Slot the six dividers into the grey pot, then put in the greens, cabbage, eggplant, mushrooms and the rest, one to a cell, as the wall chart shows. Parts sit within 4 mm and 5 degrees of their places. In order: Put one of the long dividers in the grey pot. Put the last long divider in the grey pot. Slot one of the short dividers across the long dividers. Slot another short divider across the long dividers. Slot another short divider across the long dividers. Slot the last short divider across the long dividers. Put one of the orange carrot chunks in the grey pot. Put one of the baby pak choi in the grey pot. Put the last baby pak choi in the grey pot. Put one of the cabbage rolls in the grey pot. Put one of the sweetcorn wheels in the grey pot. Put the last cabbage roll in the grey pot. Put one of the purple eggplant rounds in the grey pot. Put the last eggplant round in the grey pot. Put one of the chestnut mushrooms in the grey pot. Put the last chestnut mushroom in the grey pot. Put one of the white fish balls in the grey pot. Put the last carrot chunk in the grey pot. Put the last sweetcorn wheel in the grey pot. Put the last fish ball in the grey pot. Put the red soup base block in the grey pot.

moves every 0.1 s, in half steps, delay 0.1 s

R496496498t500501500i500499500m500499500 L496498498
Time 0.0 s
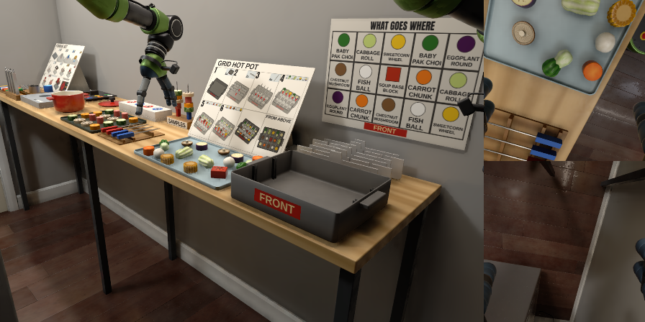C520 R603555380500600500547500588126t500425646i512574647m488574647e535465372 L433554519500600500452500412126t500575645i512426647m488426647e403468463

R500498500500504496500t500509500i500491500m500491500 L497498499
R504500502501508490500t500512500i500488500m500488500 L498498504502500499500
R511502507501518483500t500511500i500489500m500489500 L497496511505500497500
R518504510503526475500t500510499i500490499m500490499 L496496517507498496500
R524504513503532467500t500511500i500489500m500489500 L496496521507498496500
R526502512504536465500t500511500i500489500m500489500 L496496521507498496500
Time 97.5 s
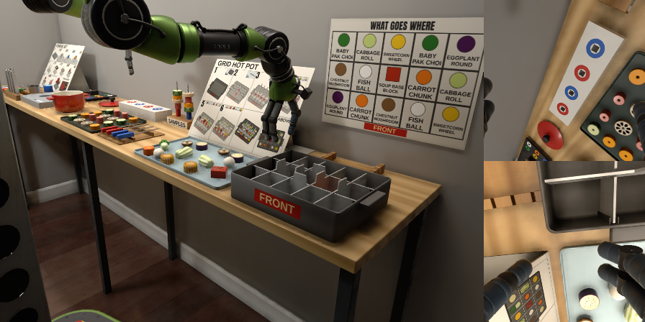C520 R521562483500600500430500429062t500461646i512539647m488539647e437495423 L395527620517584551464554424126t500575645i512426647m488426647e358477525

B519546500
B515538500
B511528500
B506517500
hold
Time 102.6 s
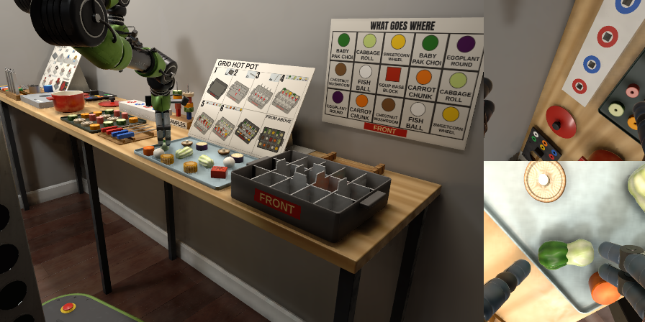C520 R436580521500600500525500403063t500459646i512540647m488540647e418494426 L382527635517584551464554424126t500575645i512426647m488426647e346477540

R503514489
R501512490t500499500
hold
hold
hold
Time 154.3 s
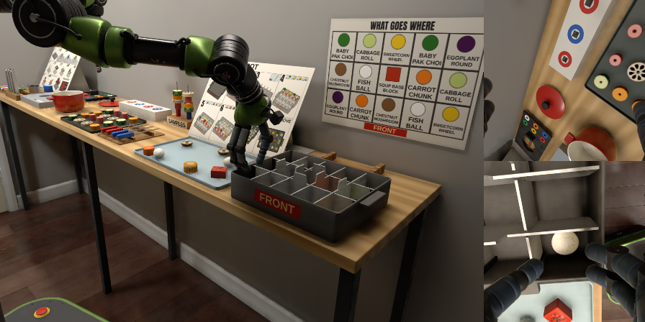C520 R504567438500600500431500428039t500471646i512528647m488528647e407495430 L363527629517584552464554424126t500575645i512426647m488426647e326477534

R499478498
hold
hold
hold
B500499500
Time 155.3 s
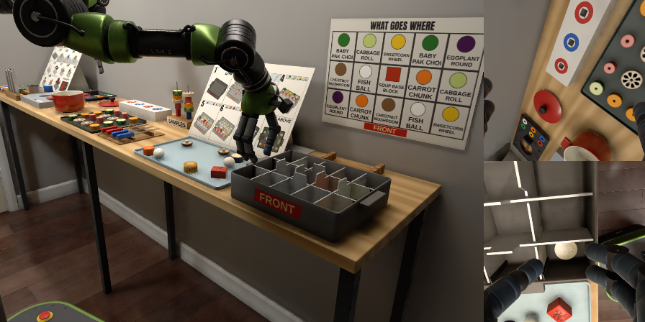C520 R509562432501600499431500428039t500471646i512528647m488528647e411495425 L368528624517584551464554424126t500575645i512426647m488426647e331477529

B483442499
B483441499
B484443499
B486448499
B488457499
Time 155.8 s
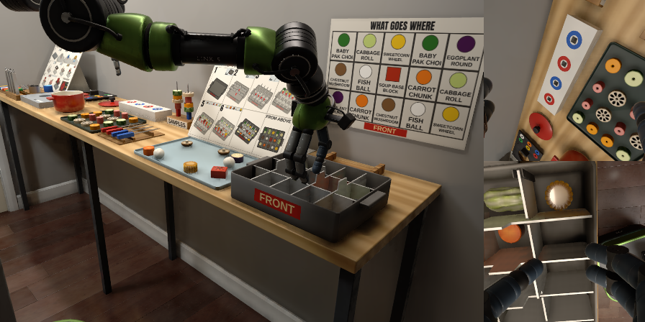C520 R533563409500600500430500428039t500471646i512528647m488528647e432495404 L393527601517584552463554424126t500575645i512426647m488426647e353477509

B491468499
B494481500
hold
hold
hold
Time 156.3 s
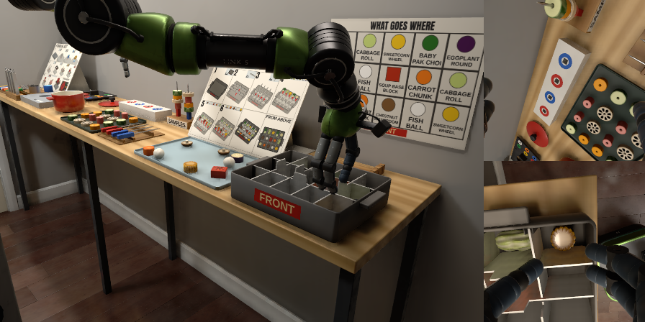C520 R541563400500600500430500428039t500471646i512528647m488528647e443495393 L401527592517584552463554424126t500575645i512426647m488426647e363476498

hold
hold
hold
hold
hold
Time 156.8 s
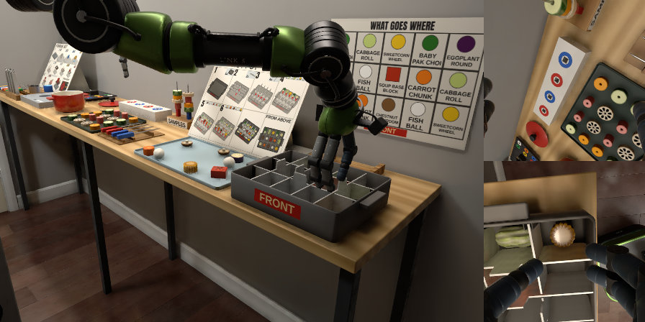C520 R541563401500600500430500428039t500471646i512528647m488528647e443495393 L401527593517584551463554424126t500575645i512426647m488426647e363477498

hold
hold
R485496526500488500500t500496500i500504500m500504500
R474498549500476500500
R458498580500464500500
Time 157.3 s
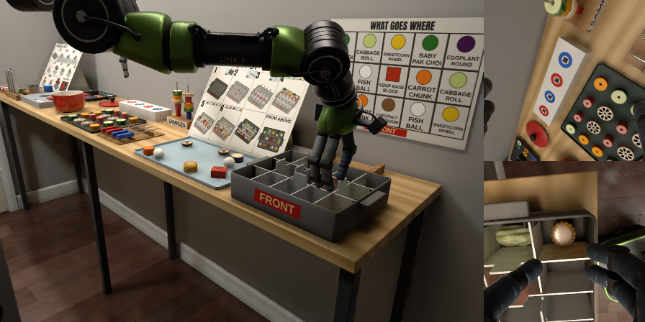C520 R540562402500600500432500427043t500470646i512529647m488529647e443495393 L401527593517584551463554424126t500575645i512426647m488426647e363477498

R450498599500456500500
R443498613500450500500
R440498617502448499500
R440498617503446501500
R440500617503446501500
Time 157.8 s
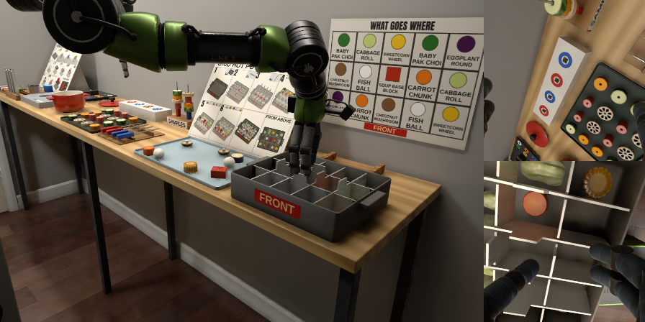C520 R530562422501600499458500409047t500468646i512532647m488531647e438495394 L401527593517584551463554424126t500575645i512426647m488426647e363477498

R442498616501446502500
R440500617501446502500
R440498617501446502500
R441498618503446501500
R441498618503448501500
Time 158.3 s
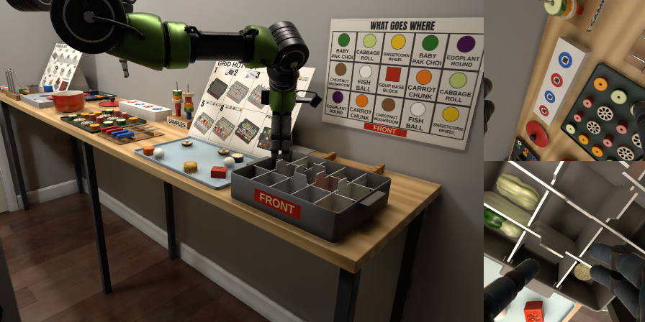C520 R519562446500600499493499400047t500467646i512532647m488531647e439495394 L401527593517584551463554424126t500575645i512426647m488426647e363477498

R443498617503448501500
R442498616501448502500
R442500616501446502500
R440500617501446502500
R441506618503446501500
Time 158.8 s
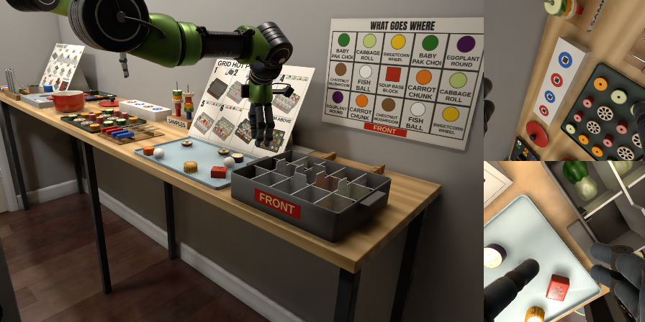C520 R508562469500600499529499404047t500467646i512532647m488531647e444495398 L401527593517584551463554424126t500575645i512426647m488426647e363477498

R440526617503452501500
R444548612503458501500
R452562593501470502500
R462560572501478502500
R477542542
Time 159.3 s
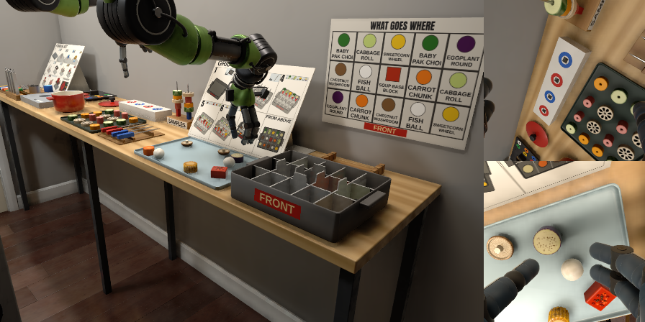C520 R497570491500600500556500417047t500467646i512532647m488531647e453492410 L401527593517584551463554424126t500575645i512426647m488426647e363477498

hold
R496506505
R497500499
hold
hold
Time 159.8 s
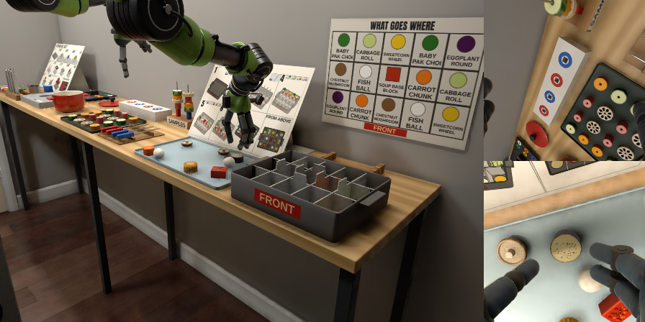C520 R495574495500600500559500419047t500467646i512532647m488531647e455491415 L401527593517584551463554424126t500575645i512426647m488426647e363477498

R499520498
R501540497502500499500
R501554497
R501552497t500504500i500495500m500496500
R499538498t500505500m500495500
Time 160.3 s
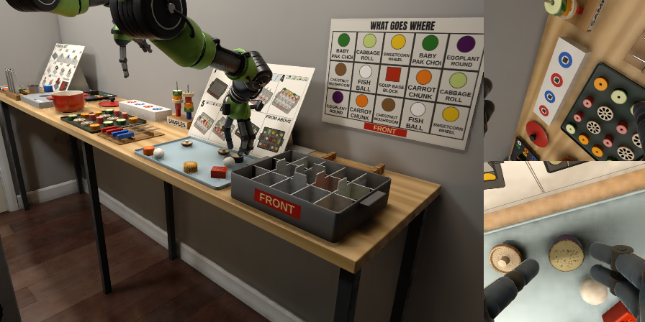C520 R495580495500600500559500419047t500468646i512532647m488531647e456490417 L401527593517584551463554424126t500575645i512426647m488426647e363477498

R499524498t500505500i500495500m500495500
Rt500505500i500495500m500495500
Rt500505500i500495500m500495500
Rt500505500i500495500m500495500
Rt500501500i500498500m500499500
